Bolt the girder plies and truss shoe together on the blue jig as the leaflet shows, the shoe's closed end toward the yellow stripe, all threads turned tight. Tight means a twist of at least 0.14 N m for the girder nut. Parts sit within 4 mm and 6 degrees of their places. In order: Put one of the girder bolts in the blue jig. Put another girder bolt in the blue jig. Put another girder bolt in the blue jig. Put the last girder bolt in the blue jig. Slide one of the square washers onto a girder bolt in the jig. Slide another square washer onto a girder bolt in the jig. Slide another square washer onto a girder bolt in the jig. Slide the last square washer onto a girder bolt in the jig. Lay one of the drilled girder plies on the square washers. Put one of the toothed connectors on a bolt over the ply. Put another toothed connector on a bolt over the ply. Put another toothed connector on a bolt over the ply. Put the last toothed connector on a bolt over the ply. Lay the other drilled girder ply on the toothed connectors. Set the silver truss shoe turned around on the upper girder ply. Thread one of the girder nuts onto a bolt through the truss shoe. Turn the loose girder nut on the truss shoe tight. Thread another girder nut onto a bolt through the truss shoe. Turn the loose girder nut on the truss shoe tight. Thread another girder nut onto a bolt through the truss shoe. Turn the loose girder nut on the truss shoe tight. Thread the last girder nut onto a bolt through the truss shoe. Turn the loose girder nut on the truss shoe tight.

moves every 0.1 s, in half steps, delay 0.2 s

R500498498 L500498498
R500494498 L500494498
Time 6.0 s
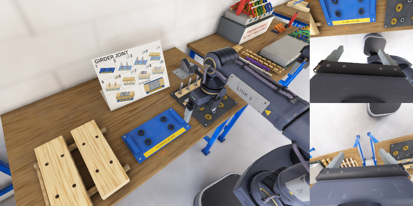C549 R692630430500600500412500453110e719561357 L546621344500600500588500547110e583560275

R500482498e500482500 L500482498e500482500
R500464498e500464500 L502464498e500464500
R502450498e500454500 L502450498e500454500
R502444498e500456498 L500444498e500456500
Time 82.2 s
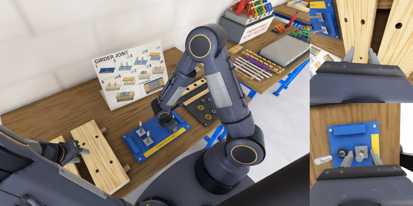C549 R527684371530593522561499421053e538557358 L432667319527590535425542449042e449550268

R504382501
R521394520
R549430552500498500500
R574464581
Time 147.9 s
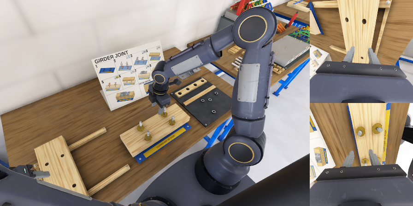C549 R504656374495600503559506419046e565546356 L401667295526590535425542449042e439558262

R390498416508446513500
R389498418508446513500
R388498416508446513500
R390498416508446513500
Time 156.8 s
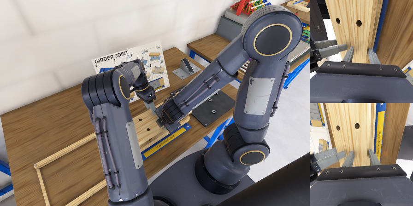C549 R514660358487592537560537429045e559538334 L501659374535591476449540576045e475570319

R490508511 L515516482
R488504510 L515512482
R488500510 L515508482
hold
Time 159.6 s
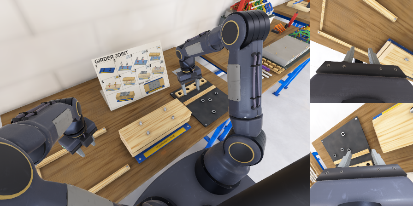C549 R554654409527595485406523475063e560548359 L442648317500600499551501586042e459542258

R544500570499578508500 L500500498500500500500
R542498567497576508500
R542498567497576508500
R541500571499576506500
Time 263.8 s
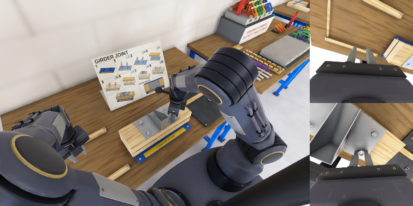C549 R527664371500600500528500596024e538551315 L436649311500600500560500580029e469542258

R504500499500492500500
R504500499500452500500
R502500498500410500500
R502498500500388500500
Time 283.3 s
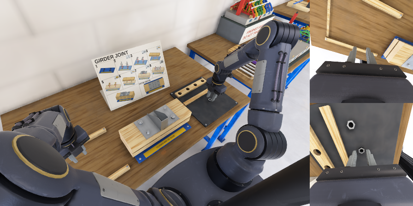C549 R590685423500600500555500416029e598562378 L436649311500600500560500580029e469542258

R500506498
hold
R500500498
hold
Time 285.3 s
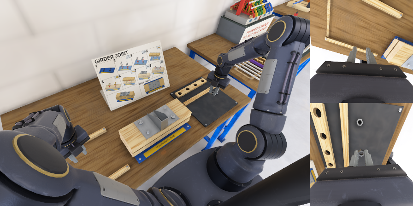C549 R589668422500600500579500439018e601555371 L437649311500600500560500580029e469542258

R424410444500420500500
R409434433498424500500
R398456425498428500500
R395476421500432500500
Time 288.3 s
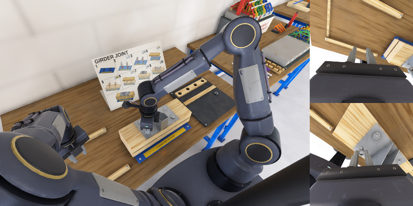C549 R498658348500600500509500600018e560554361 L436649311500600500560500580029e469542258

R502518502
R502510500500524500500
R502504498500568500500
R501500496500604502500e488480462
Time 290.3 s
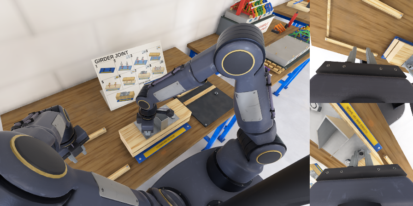C549 R497663348500600501492501400018e547546329 L436649311500600500560500580029e469541258

R504500499498616502500e479510450
R502500498498616500500
R503500496500614500500
R503500496500616500500
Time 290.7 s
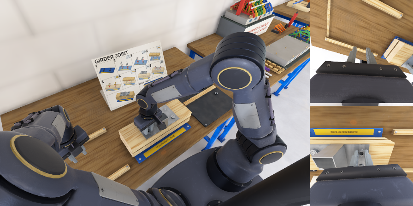C549 R497663349500600500420500440018e543547319 L436649311500600500560500580029e469541258

R502500498500616500500
R502500498498614500500
R502500498500616502500
R503500496500616502500
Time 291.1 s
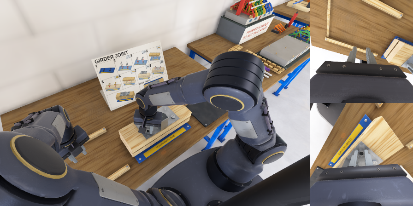C549 R498663348500600501402500519018e539551309 L436649311500600500560500580029e469542258

R503500496500614500500e477532450
R502500498500590500500
R502500498500546500500
hold
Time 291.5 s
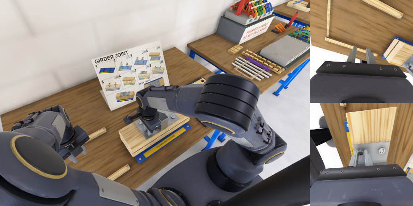C549 R498663348500600500449500586018e535556299 L436649311500600500560500580029e469542258

hold
hold
R502500498500500500510
R502500498500500500508
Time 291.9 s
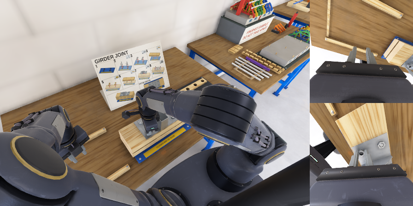C549 R498663348500600501467500594018e534558296 L436649311500600500560500580029e469542258

hold
hold
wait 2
R502498500500476502500
R502498500498434500500
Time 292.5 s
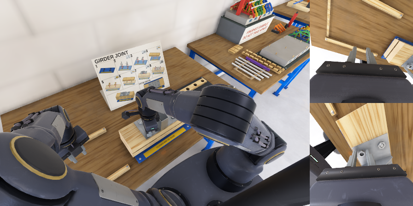C549 R497663348500600501467500594028e534558296 L436649310500600500560500580029e469542258

R504498501500400500500
R504498501500388500500e518474541
R502498498500390500500
R500498498500388500500
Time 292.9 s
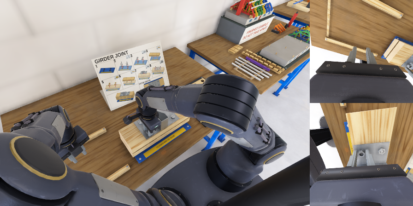C549 R497663348500600500432500573026e536554302 L436649311500600500560500580029e469542258

R502500498500390500500
R504500501500390500500
R504498501500390500500
R502498500498390500500e517490545
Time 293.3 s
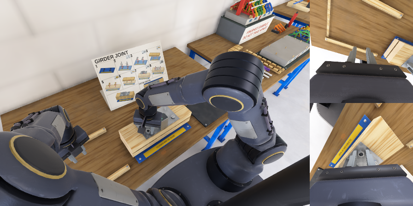C549 R497663348500600500400500502026e540550311 L436649311500600500560500580029e469541258

R502498498498388500500
R502498498500390500500
R502498498500390502500
R504500501500390500500
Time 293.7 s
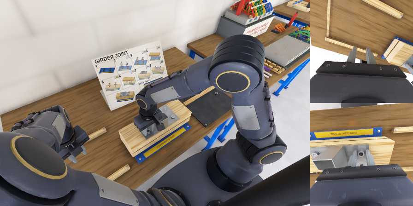C549 R498663348500600500429500429026e544547321 L436649311500600500560500580029e469542258

R504498501500390500500
R502498498500388500500
R502498498500392500500e512502538
R502500500500390500500
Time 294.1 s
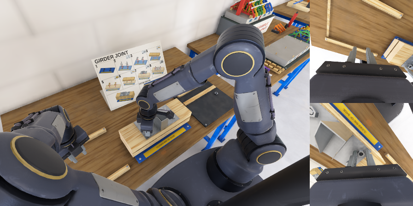C549 R498663348500600500503500400026e548546331 L436649311500600500560500580029e469542258

R502500500500390500500
R504500501500392500500
R502498498500390502500
R502498498500388502500e512510538
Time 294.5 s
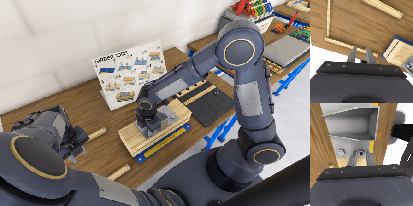C549 R497663348500600500574500432026e550547340 L436649311500600500560500580029e469542258

R502498498500388500500
R504498499500388500500
R504500501500390500500
R502500500500388500500
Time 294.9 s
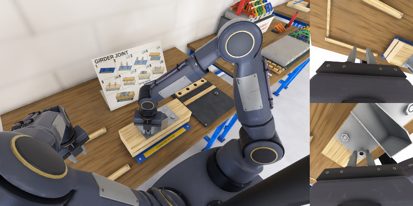C549 R497663348500600500600500507026e553549348 L436649311500600500560500580029e469542258

R502500498500414500500
R502498498500456500500
R504498499500490500500
hold
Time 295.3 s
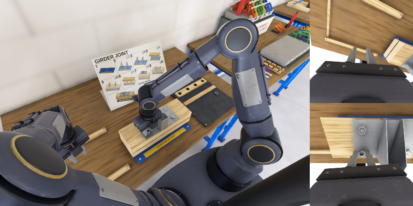C549 R497663348500600500569500573026e555552356 L436649311500600500560500580029e469542258

hold
R502500500
hold
R502500502
R504500503
R504500501
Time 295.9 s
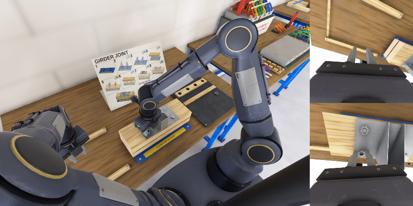C549 R498663348500600500565500576026e556552357 L436649311500600500560500580029e469542258

hold
hold
R502498498500500500474
hold
hold
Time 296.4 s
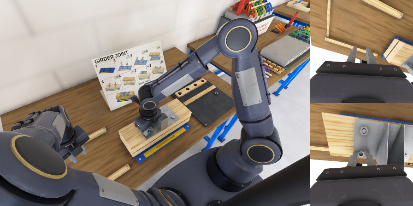C549 R498663348500600500565500576026e556553357 L436649311500600500560500580029e469542258

hold
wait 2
R502500500500524502500e496494487
R502500500500568502500
R502500500500600500500
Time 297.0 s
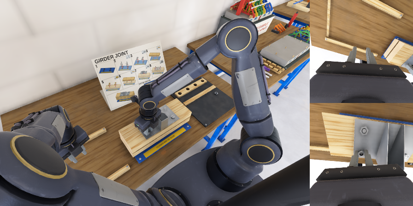C549 R498663348500600500565500576018e556553357 L436649311500600500560500580029e469542258

R502500500500612500500
R502500500500614500500
R502500500502612500500
R502500500502614500500e485488453
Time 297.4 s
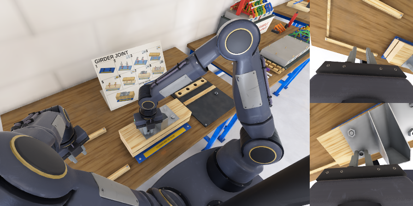C549 R498663348500600500597500523018e554550351 L436649310500600500560500580029e469541258

R504500501502614500500
R504500501500612500500
R504500501500612500500
R502500500502612500500
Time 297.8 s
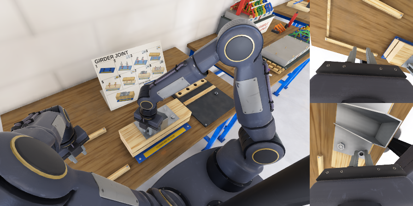C549 R498663348500600500583500444018e551548342 L436649310500600500560500580029e469542258

R502500500502614500500e480498448
R504500501500614500500
R504500501500612500500
R504500501502612500500
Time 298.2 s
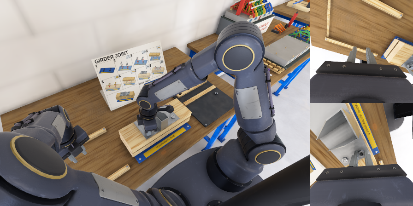C549 R498663348500600500515500401018e548546333 L436649311500600500560500580029e469542258

R502500498502614498500
R502500500500616498500
R504500501500614500500e478512446
R504500499500612500500
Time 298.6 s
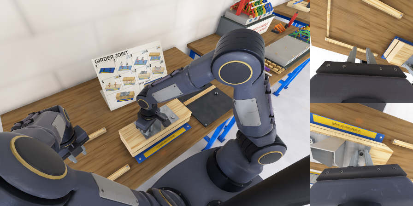C549 R498663348500600500438500421018e545547323 L436649311500600500560500580029e469542258

R504500499502614500500
R502500498500614498500
R502500500500612500500
R504500501500612500500
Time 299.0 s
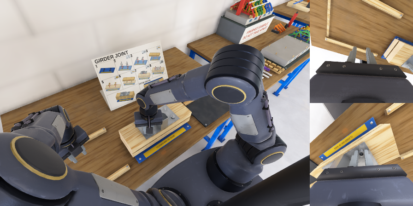C549 R498663348500600500400500493018e541549312 L436649311500600500560500580029e469542258

R504500499500610500500e476528450
R502500498500612500500
R502500498500614500500
R502500500500590500500
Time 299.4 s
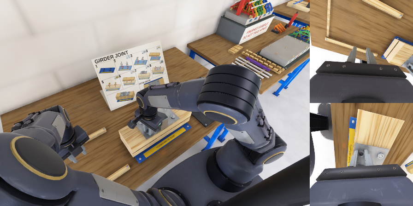C549 R498663348500600500426500567018e536554303 L436649311500600500560500580029e469542258

R502500500500544500500
hold
hold
R504500501500500500510
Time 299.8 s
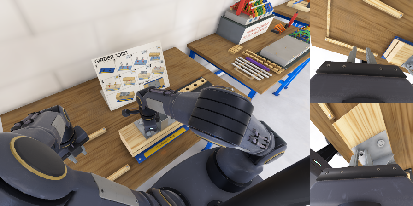C549 R498663348500600500478500598018e533559296 L436649310500600500560500580029e469542258

R504500501500500500508
hold
hold
R502498498500492500500
R502498498500456500500
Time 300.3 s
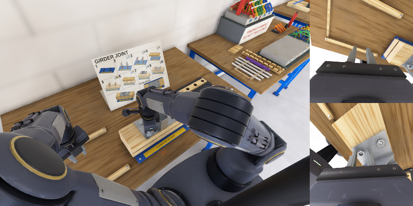C549 R498664349500600500478500598028e533559296 L436649311500600500560500580029e469542258

R502498498500414500500
R502498498500392500500e518474539
R502498500500388500500
R502498500500390502500
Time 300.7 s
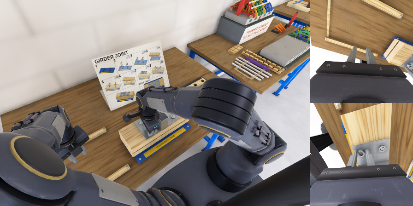C549 R498664348500600500441500581026e534556299 L436649311500600500560500580029e469542258

R502498500500388502500
R504498499500388500500
R502498498500388500500e516486543
R502498498500390500500
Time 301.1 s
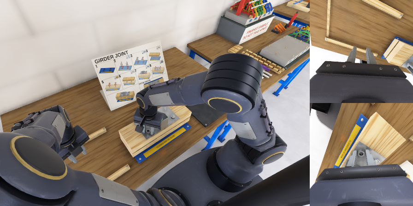C549 R498664349500600500401500513026e539551309 L436649311500600500560500580029e469542258

R502498500500390500500
R504500501500392500500
R502498500500388500500
R502498498500388500500
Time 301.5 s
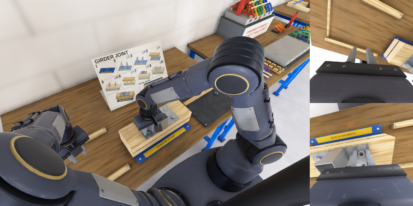C549 R498663349500600500421500438026e543548319 L436649310500600500560500580029e469542258

R502498498500390500500
R504498499500390500500e514500541
R504498501500388500500
R502500500500390500500
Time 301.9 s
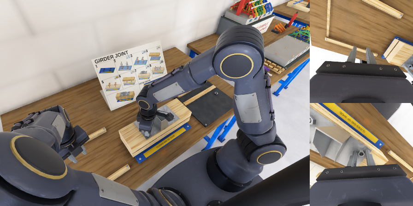C549 R498663348500600500490500400026e547547329 L436649311500600500560500580029e469542258

R502500500500388500500
R502498498500390500500
R502498498500390500500
R504498499500390500500e513508536
